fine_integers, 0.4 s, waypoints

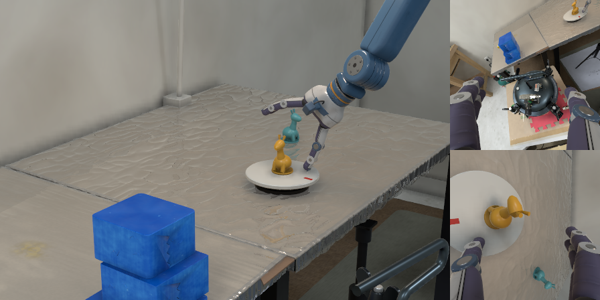R 677 -481 98, 53 -46 -71, 45 -56 70, 126, tips 0 -76 145, 12 74 147, -12 75 147. L 591 281 300, 63 -50 -60, -78 -46 -43, 126, tips 0 75 145, 12 -74 147, -12 -74 147. Camera 1124 1018 621, -19 -92 -34, -98 20 0
67683,-48084,9848,22582,8594,4769,12610,0,-7613,14531,1152,7391,14663,-1152,7454,14674,59057,28122,29978,22541,-15983,13854,12610,0,7515,14544,1151,-7407,14653,-1151,-7407,14653

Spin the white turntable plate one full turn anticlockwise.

67731,-48457,9361,22491,8558,4775,12610,0,-8018,14338,1152,7319,14696,-1151,7444,14681,59216,28055,29883,22564,-15989,13804,12610,0,7514,14544,1152,-7408,14653,-1152,-7408,14653
